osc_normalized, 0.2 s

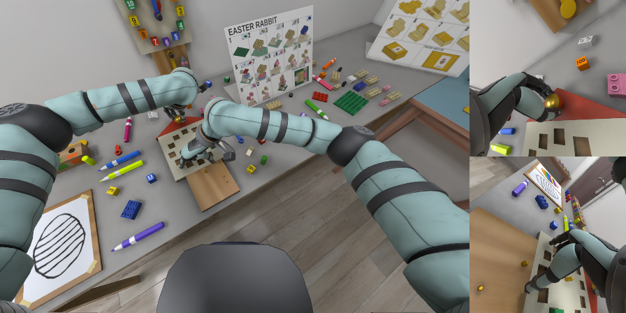R 431 118 799, 0 0 -100, -18 98 0, 61, tips 13 -11 103, 13 89 104, 5 37 62. L 621 211 801, 0 0 -100, -49 -87 0, 26, tips 13 -20 104, 20 -58 105, 6 -59 105. Base. Head 0 45. Camera 206 1 1237, 50 0 -87, 0 -100 0

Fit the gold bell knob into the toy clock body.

[0.001, -0.002, -0.034, 0.000, 0.000, 0.000, -0.51, 0.000, 0.000, 0.000, 0.000, 0.000, 0.000, 0.000, 0.000, 0.000, 0.000, 0.000, 0.000, 0.000, 0.000, 0.000, 0.73, 0.000, 0.000, 0.000, 0.000, 0.000, 0.000, 0.000, 0.000, 0.000, 0.000, 0.000, 0.000, 0.000, 0.000]
